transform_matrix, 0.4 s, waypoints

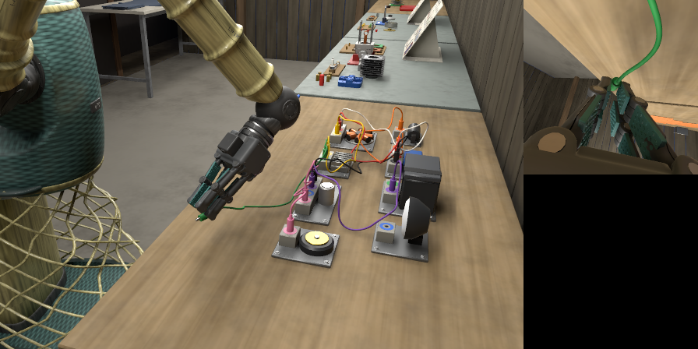R 584 -421 81, -53 -58 -62, 72 -70 4, 12. Base. Camera 755 -1140 501, -8 89 -44, 100 10 0
matrix: 0.455 0.718 -0.526 0.584 0.430 -0.695 -0.576 -0.421 -0.780 0.036 -0.625 0.081; gripper: 0.012
base: 0.000 0.000 0.000

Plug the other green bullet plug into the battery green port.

matrix: 0.722 0.565 -0.400 0.635 0.396 -0.811 -0.431 -0.381 -0.568 0.153 -0.809 0.163; gripper: 0.000
